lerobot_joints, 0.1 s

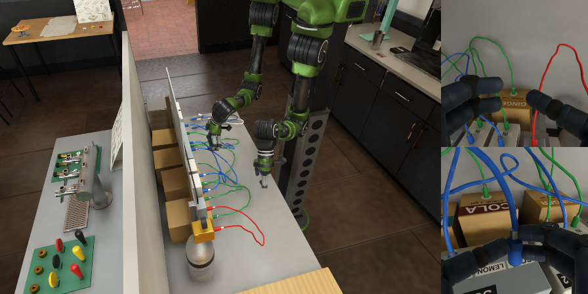R joints -49 13 97 -30 -113 -54, 447 126 298, 24 30 -92, -15 95 27, 7, tips 0 -13 127, 12 11 129, -12 12 130. L joints 38 -11 135 -18 -99 -146, 310 418 351, 0 -18 -98, 20 96 -18, 23, tips 0 20 130, 12 -19 130, -12 -19 131. Torso joints 816. Base. Camera 657 1143 1229, -18 -73 -66, -97 26 -2
{"right_j1.pos": -48.8, "right_j2.pos": 13.4, "right_j3.pos": 96.5, "right_j4.pos": -30.2, "right_j5.pos": -113.2, "right_j6.pos": -53.7, "right_grip.pos": 6, "right_thumb_x.pos": 0.0, "right_thumb_y.pos": -13.0, "right_thumb_z.pos": 126.6, "right_index_x.pos": 11.5, "right_index_y.pos": 10.7, "right_index_z.pos": 129.4, "right_middle_x.pos": -11.5, "right_middle_y.pos": 12.5, "right_middle_z.pos": 130.0, "left_j1.pos": 38.0, "left_j2.pos": -10.6, "left_j3.pos": 134.8, "left_j4.pos": -17.8, "left_j5.pos": -99.1, "left_j6.pos": -145.6, "left_grip.pos": 18, "left_thumb_x.pos": 0.0, "left_thumb_y.pos": 20.4, "left_thumb_z.pos": 129.7, "left_index_x.pos": 11.5, "left_index_y.pos": -19.2, "left_index_z.pos": 130.4, "left_middle_x.pos": -11.5, "left_middle_y.pos": -19.2, "left_middle_z.pos": 130.5, "t1.pos": 816.1, "forward.pos": 0.0, "left.pos": 0.0, "turn_left.pos": 0.0}

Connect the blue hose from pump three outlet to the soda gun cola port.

{"right_j1.pos": -48.3, "right_j2.pos": 24.4, "right_j3.pos": 74.3, "right_j4.pos": -27.2, "right_j5.pos": -112.8, "right_j6.pos": -52.2, "right_grip.pos": 0, "right_thumb_x.pos": 0.0, "right_thumb_y.pos": 2.7, "right_thumb_z.pos": 115.9, "right_index_x.pos": 11.5, "right_index_y.pos": -1.5, "right_index_z.pos": 122.0, "right_middle_x.pos": -11.5, "right_middle_y.pos": -2.8, "right_middle_z.pos": 121.5, "left_j1.pos": 38.0, "left_j2.pos": -10.6, "left_j3.pos": 134.7, "left_j4.pos": -17.7, "left_j5.pos": -99.1, "left_j6.pos": -145.6, "left_grip.pos": 18, "left_thumb_x.pos": 0.0, "left_thumb_y.pos": 20.6, "left_thumb_z.pos": 129.6, "left_index_x.pos": 11.5, "left_index_y.pos": -19.5, "left_index_z.pos": 130.4, "left_middle_x.pos": -11.5, "left_middle_y.pos": -19.0, "left_middle_z.pos": 130.4, "t1.pos": 816.2, "forward.pos": 0.0, "left.pos": 0.0, "turn_left.pos": 0.0}
